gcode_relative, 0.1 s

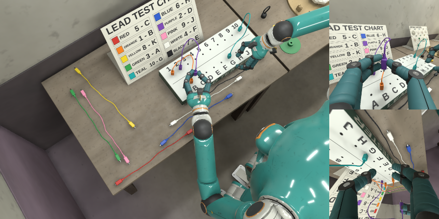R 424 -261 143, 34 32 -88, -69 72 0, 34, tips 0 -26 146, 12 25 147, -12 25 147. L 515 -71 196, 68 -72 -13, -73 -68 -1, 9, tips 0 13 144, 12 -12 147, -12 -13 146. Base. Camera 266 413 1351, 21 -24 -95, -77 -63 0

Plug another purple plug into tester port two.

T1 G91 G1 X-6.2 Y-4.1 Z0.1 A0.3 B-0.4 C-0.5 S34.4
T2 G91 G1 X-2.3 Y-10.7 Z-1.9 A0.2 B-0.2 C1.0 S0.0
